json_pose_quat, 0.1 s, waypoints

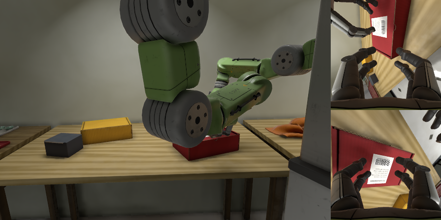R 464 -84 142, -13 36 -92, -31 87 38, 65, tips 18 -51 147, 18 30 147, -18 30 147, -18 -46 147. L 352 -4 165, 76 -1 -65, -65 1 -76, 44, tips 18 30 146, 18 -30 147, -18 -30 147, -18 30 147. Base. Camera -267 432 402, 90 -36 -23, -38 -93 -3
{"right": {"position": [0.464, -0.084, 0.142], "rotation": [0.036, 0.166, -0.967, -0.191], "gripper": 0.065, "thumb": [0.018, -0.051, 0.147], "index": [0.018, 0.030, 0.147], "middle": [-0.018, 0.030, 0.147], "ring": [-0.018, -0.046, 0.147]}, "left": {"position": [0.352, -0.004, 0.165], "rotation": [0.295, -0.636, 0.647, -0.300], "gripper": 0.044, "thumb": [0.018, 0.030, 0.146], "index": [0.018, -0.030, 0.147], "middle": [-0.018, -0.030, 0.147], "ring": [-0.018, 0.030, 0.147]}, "base": [0.000, 0.000, 0.000]}

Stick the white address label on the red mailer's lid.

{"right": {"position": [0.448, -0.145, 0.190], "rotation": [0.013, 0.094, -0.990, -0.108], "gripper": 0.046, "thumb": [0.018, -0.031, 0.147], "index": [0.018, 0.031, 0.147], "middle": [-0.018, 0.030, 0.146], "ring": [-0.018, -0.031, 0.147]}, "left": {"position": [0.351, -0.004, 0.165], "rotation": [0.295, -0.637, 0.645, -0.303], "thumb": [0.019, 0.030, 0.146], "index": [0.018, -0.031, 0.147]}}
